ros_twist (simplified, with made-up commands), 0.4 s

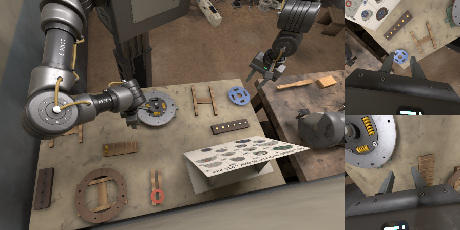R 327 -264 103, 0 0 -100, 89 -46 0, 46. L 550 200 309, 0 0 -100, -97 -22 0, 43. Base. Camera 672 -391 878, -31 34 -89, 61 79 9

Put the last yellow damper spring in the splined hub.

right_twist: {linear: {x: 0.020, y: -0.262, z: -0.022}, angular: {x: 0.00, y: 0.00, z: -0.02}}
right_gripper: {position: 0.046}
left_twist: {linear: {x: 0.000, y: -0.001, z: 0.000}, angular: {x: 0.00, y: 0.00, z: 0.00}}
left_gripper: {position: 0.043}
cmd_vel: {linear: {x: 0.000, y: 0.000}, angular: {z: 0.000}}
